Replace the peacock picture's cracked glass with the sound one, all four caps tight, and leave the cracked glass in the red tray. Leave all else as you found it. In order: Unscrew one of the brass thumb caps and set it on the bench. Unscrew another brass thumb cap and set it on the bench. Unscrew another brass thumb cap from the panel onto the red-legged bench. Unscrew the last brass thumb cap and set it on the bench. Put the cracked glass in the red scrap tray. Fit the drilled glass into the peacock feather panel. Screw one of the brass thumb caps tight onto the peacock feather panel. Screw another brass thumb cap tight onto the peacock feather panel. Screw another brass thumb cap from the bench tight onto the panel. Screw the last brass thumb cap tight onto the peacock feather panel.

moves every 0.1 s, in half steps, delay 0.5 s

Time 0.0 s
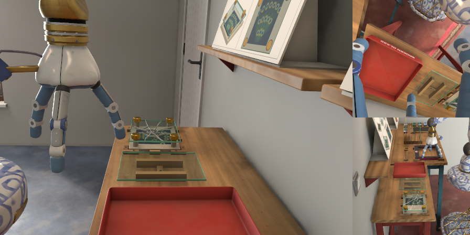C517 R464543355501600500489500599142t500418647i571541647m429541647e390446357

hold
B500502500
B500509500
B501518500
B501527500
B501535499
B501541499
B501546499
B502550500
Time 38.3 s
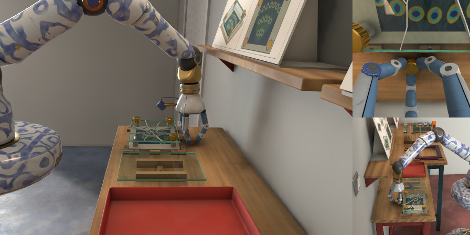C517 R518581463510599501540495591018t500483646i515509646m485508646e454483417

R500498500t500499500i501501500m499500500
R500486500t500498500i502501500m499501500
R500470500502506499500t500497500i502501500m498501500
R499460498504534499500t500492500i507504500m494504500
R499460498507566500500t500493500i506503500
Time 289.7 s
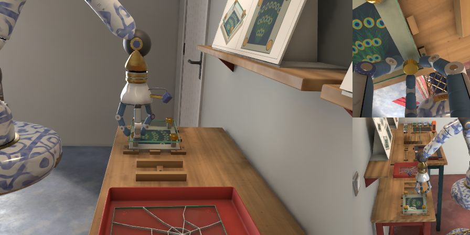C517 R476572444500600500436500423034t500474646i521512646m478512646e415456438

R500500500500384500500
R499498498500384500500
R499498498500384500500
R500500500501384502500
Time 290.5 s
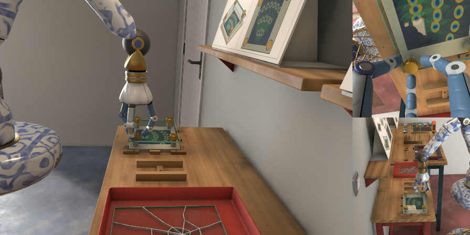C517 R476571444501600500585499447035t500474647i522513646m478513646e417454429

R500500500500384500500
R500500500500384500500
R500500500498384501500
R500500500498382501500
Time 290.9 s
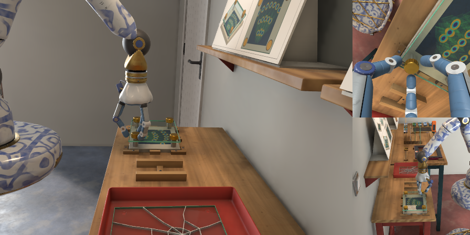C517 R476572444501600500598499518035t500474647i522513646m478513646e418454426

R500500500500384500500
R500500500500384500500
R500498500500384500500
R500498500500384500500
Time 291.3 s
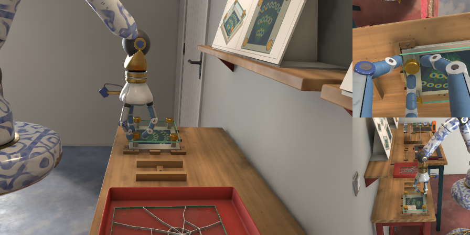C517 R477572444501600500541499591035t500474647i522513646m478513646e419454422

R500500500500384500500
R500502500500384500500
R500500500500384500500
R500498500500384500500
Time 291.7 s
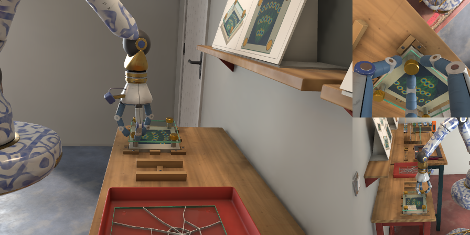C517 R476572444501600500458501591035t500474647i522513646m478513646e421455418

R499500498500384500500
R499502498500392500500e519514453
R500500500500432500500
R500498500500474500500
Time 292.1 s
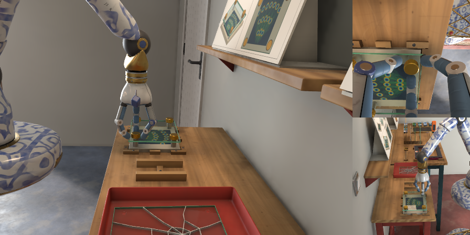C517 R477572444501600500408501538035t500474647i522513646m478513646e423456414

hold
hold
Rt500503500i499499500m502499500e505504489
R500500500501502502500t500505500i497498500m504498500
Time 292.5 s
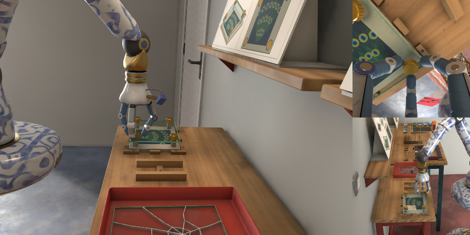C517 R476572444501600500413501451035t500474647i522513646m478513646e425458407

Rt500505500
R500500500500502500500t500505500i497498500m504498500e503506491
R500502500t500505500i497498500m504497500e506508487
R500502500500506500500t500505500i497498500m504497500e506508487
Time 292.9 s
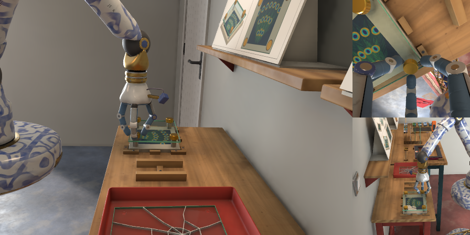C517 R476572444501600500415501447035t500474647i522513646m478513646e426458405

R500500500500528500500t500499500i497498501m504497500e503502493
R500500500500554500500i496498501m500500499
R499500498500582500500t500503499i499500500m502499499
R500500500500604500500t500510496i493497496m509494495
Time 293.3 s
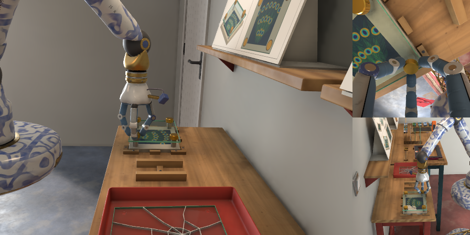C517 R476572444501600500415501448026t500480647i519511646m482510647e427459403

R500500500500614500500t500516494i485492491m517489491
R500500500500616500500t500518491i481489488m521487487
R499498498500616500500
R499498498500616500500
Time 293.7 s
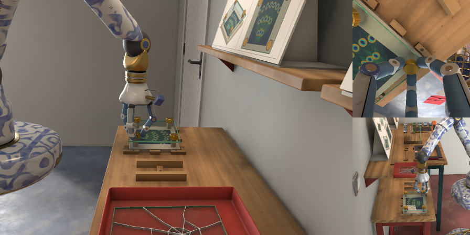C517 R476572444501600500404501474023t500480647i517509647m484510647e427460402

R499498498498616501500m519486488
R500498500498616501500t500516492
R500498500500616500500
R500498500500616500500
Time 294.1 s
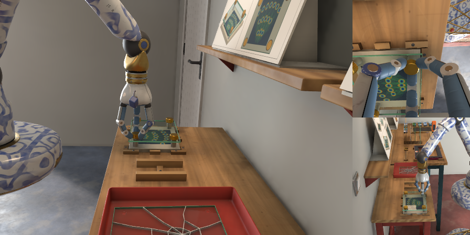C517 R476572444501600500415501553018t500483646i515508646m486510646e425457408

R500498500500614500500
R499498498500616500500
R499498498500616500500i481491489
R500498500500616500500
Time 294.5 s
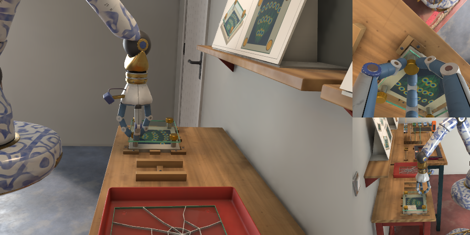C517 R476572444501600500484500599018t500483646i516508646m486510646e423456414

R500498500500616500500
R500498500500616500500
R500498500500616500500
R500498500500616500500
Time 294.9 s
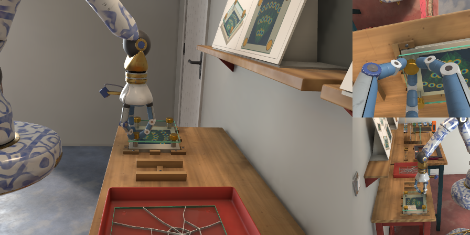C517 R476572444501600500563499577018t500483646i516508646m486510646e421455419

R500498500500616500500
R502498499500616500500
R500498500500616500500
R500498500500616500500
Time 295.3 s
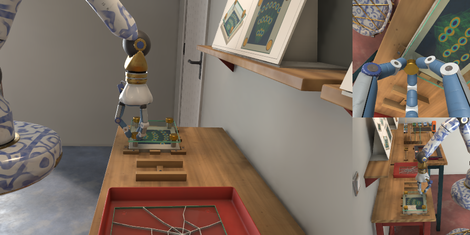C517 R476572444501600500600499503018t500483646i515508646m486510646e420455423

R500498500499616498500
R500498500499616498500
R500498500500616500500
R499498498500616500500
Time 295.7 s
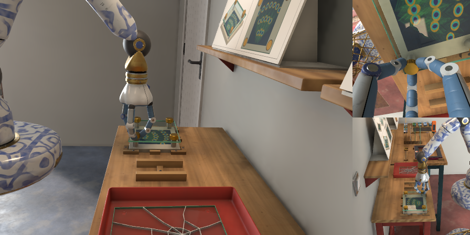C517 R476572444500600500568500427018t500483646i515508646m486510646e419455427

R499498498500616500500
R499498498500614500500i481492490
R500498500500614500500
R499500498498608501500
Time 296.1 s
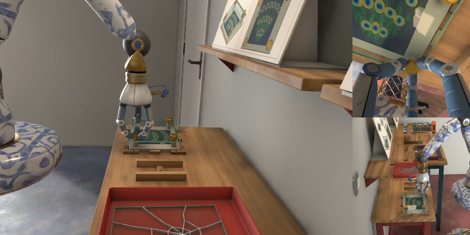C517 R476572444501600500490500400018t500483646i515509646m486510646e417455431

R499498498498568501500e492504524
R500498500500526500500
hold
Rt501512495i488494494m514490492
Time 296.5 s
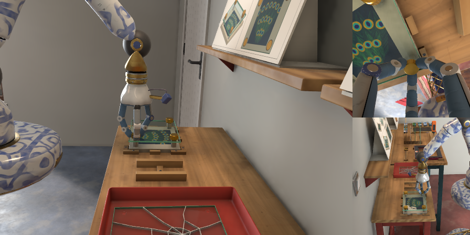C517 R476572444501600500426501433018t500483646i515508646m486510646e416455435

Rt500509496i491496496m511492494
Rt500503499i497498499m504497498
R499498498t500500499i500500499m499500500
Rt500499500i501501500m499500500e495500511
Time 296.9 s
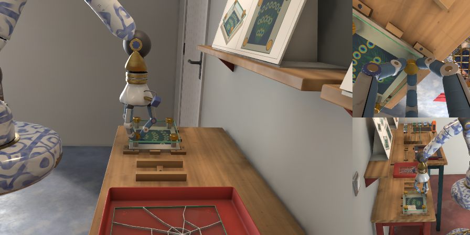C517 R476572444501600500402501479018t500483646i515509646m486510646e415456439

R500498500500494500500t500499500i501501500m499501500
R500498500500472500500t500498500i502501500m499501500
R499498498500446500500t500495500i505503500m495503500
R499500498500416500500t500494500i505503500
R500500500500394500500i504502500
R502500499500386500500m497500500
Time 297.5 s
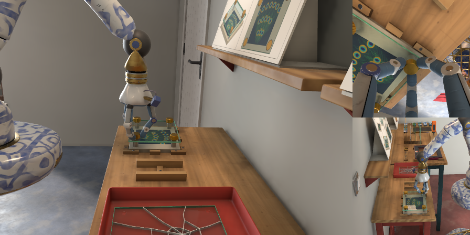C517 R476572444501600500402501479022t500481647i516509646m484510647e415456439

R500500500500384500500
R500500500500384500500
R500498500500382500500
R500498500502382499500
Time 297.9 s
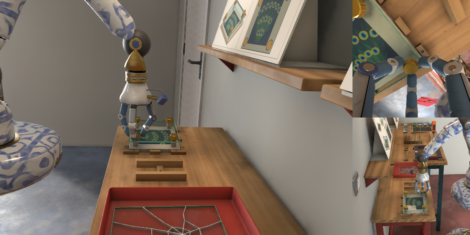C517 R476572444500600500417501444031t500476647i520512646m481513647e415455438

R500500500500384500500
R500500500500384500500
R500500500500384500500
R499500498501384502500
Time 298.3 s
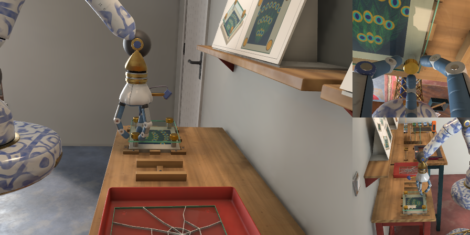C517 R476572444500600500486500401035t500474647i522513646m478513647e417455434

R500500500501384502500
R500500500500382500500
R500498500500382500500
R500498500500384500500
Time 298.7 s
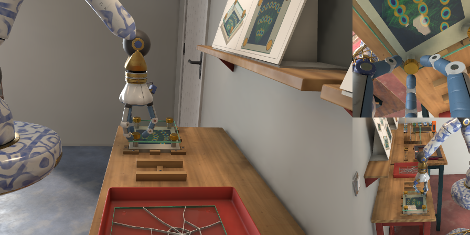C517 R476572444501600500566499425035t500474647i522513646m478513647e417454430

R500500500500386500500
R500500500500384500500
R500500500500382500500
R500500500500384500500
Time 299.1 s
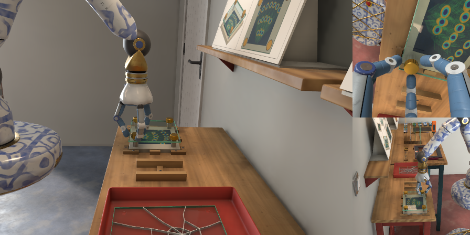C517 R476572444501600500600499500035t500474647i522513646m478513647e419454426

R500500500500384500500
R500500500500384500500
R500500500500384500500
R499498498500384500500
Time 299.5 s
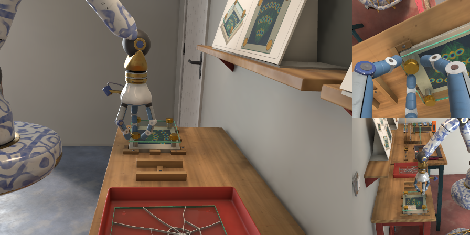C517 R476572444501600500565499576035t500474647i522513646m478513647e420454422

R500498500500384500500
R500500500500384500500
R500500500500384500500
R500500500500384500500
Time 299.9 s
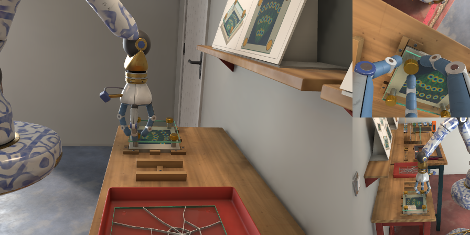C517 R476572444501600500486500599035t500474647i522513646m478513647e421455418

R500500500500386500500
R500500500500384500500e513512462
R500500500500390500500e521520445
R499500498500432500500
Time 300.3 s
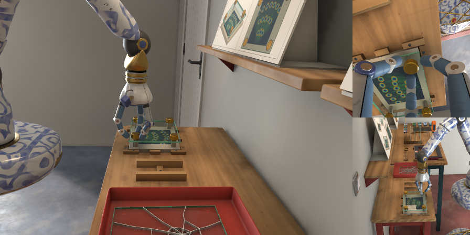C517 R476572444501600500416501554035t500474647i522513646m478513647e423456414

R502500499502476499500
hold
R500500500500500500500
Rt500504500i498499501m503498500
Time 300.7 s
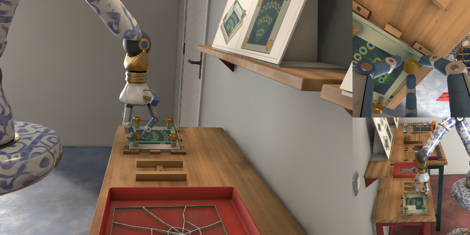C517 R476572444501600500404500472035t500474647i522513646m478513647e425458407

Rt500506500i496498501m505497500e505504489
R500500500500502500500t500506500i496498500
R499500498t500506500i495497500m505497500
Rt500506500i494497500m505497500
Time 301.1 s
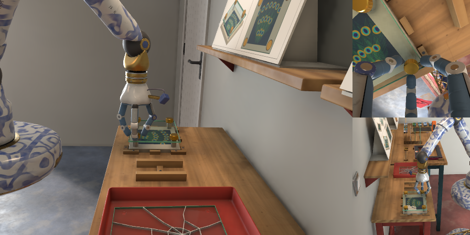C517 R477572444501600500417501445035t500474647i522513646m478513647e427460402

R500500500500502500500t500501500i495497500m505497500
R500500500500506500500t500503499i498499499m502499499
R500502500500528500500t500509496i492495495m510495495
R500502500500554500500t500515493i484491491m517490490
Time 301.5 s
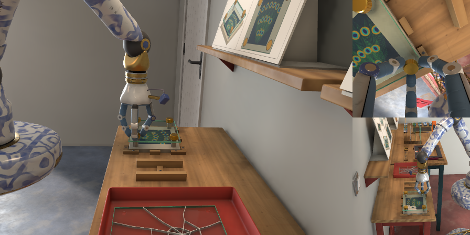C517 R477572444501600500416501445026t500480647i519511647m482510647e428460401

R500500500500582500500t500519490i479488487m521487486
R499500498500602500500t500518491m520486487
R499500498500614500500
R499498498500618500500
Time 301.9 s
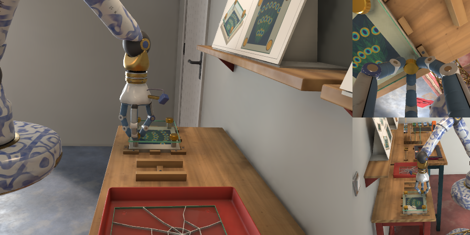C517 R476572444501600500415501447022t500481648i516509648m484509648e428460401

R500498500500616500500
R500498500500616500500
R500498500500616500500
R500498500500616500500
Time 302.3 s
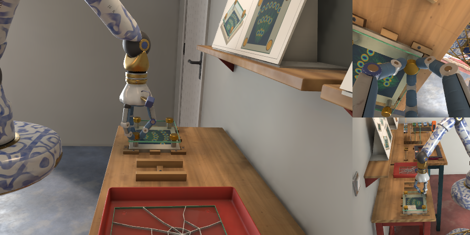C517 R476572444501600500400501510018t500483647i515509646m485509646e426458406

R500498500500616500500
R500498500500616500500
R500498500500616500500
R499498498500616500500
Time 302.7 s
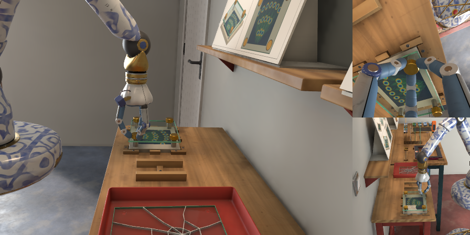C517 R476572444501600500442501581018t500483647i515509646m485508647e423456412

R499498498500616500500
R499498498500616500500
R500498500500616500500
R500498500500616500500
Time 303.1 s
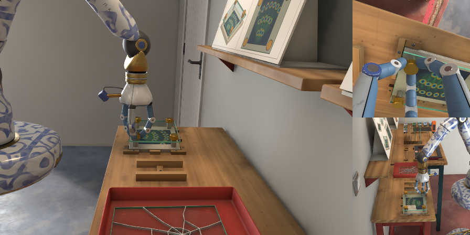C517 R476572444501600500523500597018t500483647i515509646m485508647e422455417

R499498498500616500500
R499498498500616500500
R499498498500616500500
R500498500500616500500
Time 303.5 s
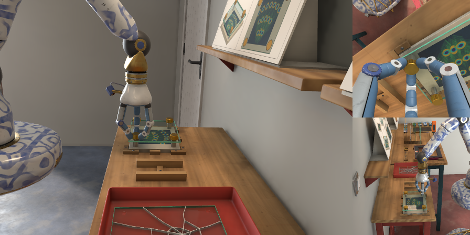C517 R476572444501600500588499547018t500483647i515509646m485509647e420455422

R499498498500616500500
R499498498500616500500
R499500498499616498500
R499500498499616498500
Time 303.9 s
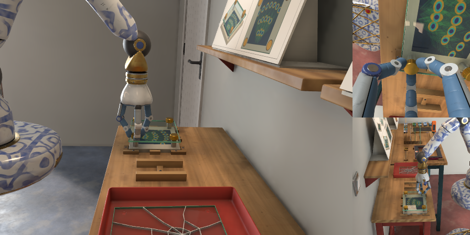C517 R476572444501600500597499475018t500483647i515509646m485509647e419455425

R500498500500616500500
R500498500500616500500
R499500498500616500500
R499500498500616500500
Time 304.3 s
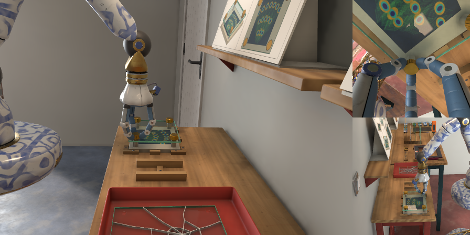C517 R476572444500600500535500406018t500483647i515509646m485508647e418455429

R500498500500616500500e496502515
R500498500498608501500
R500500500498568501500
R500500500500526500500
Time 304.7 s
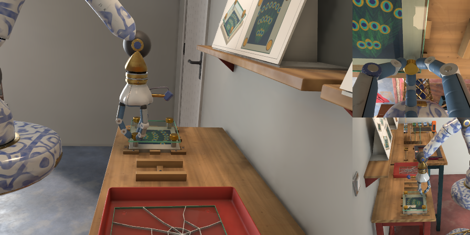C517 R476572444501600500453500412018t500483647i515509646m485508647e417455433

hold
hold
R500498500t500513494i486491492m516490491e496502508
R500498500500498500500t500504498i495497497m506496497e495502511
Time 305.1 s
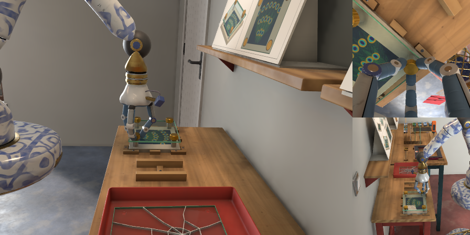C517 R476572444501600500406501466018t500483647i515509646m485508647e416455437

Rt500499500i501500500m499500500e497500509
R500498500500494500500t500499500i501500500m499501500
R500498500500472500500t500499500i501501500m499501500
R500498500500446500500t500498500i502501500m499501500
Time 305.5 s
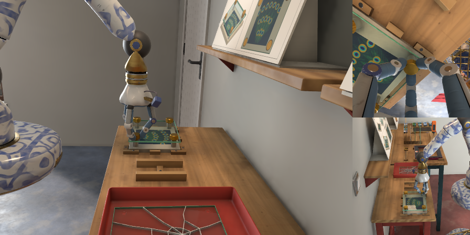C517 R476572444501600500403501477018t500483647i515509646m485508647e416455437

R500498500500416500500t500494500i505502500m496503500
R500500500500394500500i505502500m495503500
R500500500500386500500
R499500498500384500500
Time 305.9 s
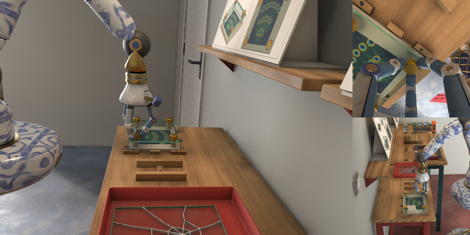C517 R476572444501600500404501472023t500481647i516510647m483509647e415456439

R499498498500382500500
R500498500500382500500
R500500500500384500500
R500500500500384500500
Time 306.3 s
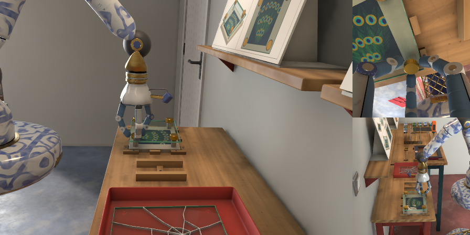C517 R476572444500600500440500420032t500475647i521512647m479512647e416455436

R500500500500384500500
R500500500501384502500
R500500500501382502500
R500500500500382500500
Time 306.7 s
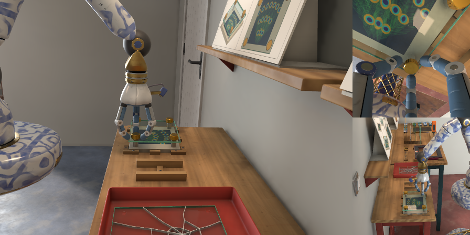C517 R476572444501600500523499403035t500475647i522513647m478512647e417455432

R500500500500382500500
R500500500500382500500
R500500500501384502500
R499498498501384502500
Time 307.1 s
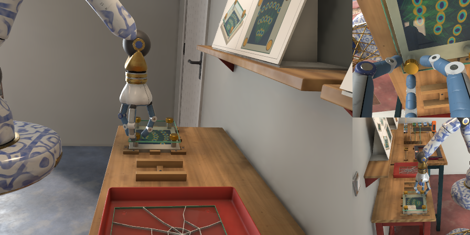C517 R476572444501600500588499453035t500475647i522513647m478513647e418454428

R499498498500382500500
R500500500500384500500
R500500500500384500500
R500500500500382500500
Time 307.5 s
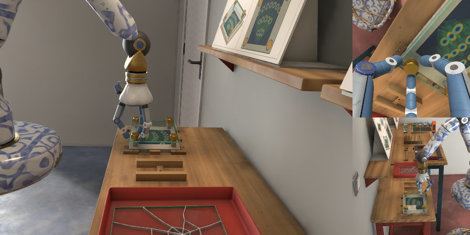C517 R476572444501600500593499536035t500475647i522513647m478513647e419454424

R500500500500382500500
R500500500500384500500
R500500500500384500500
R500500500500384500500
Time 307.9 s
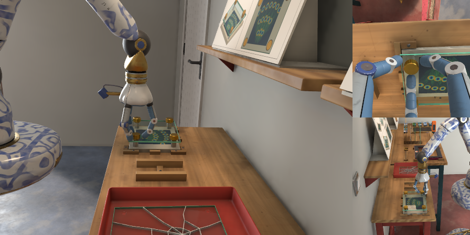C517 R476572444501600500534500594035t500475647i522513647m478513647e421455420

R500500500500384500500
R500500500500382500500
R500500500500382500500
R500498500500384500500
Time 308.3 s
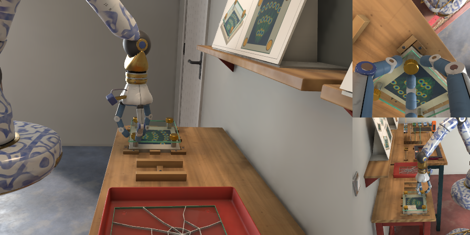C517 R476572444501600500450501587035t500475647i522513647m478513647e422455416

R500500500500384500500e514514460
R499500498500390500500e525524440
R499500498501430502500
hold
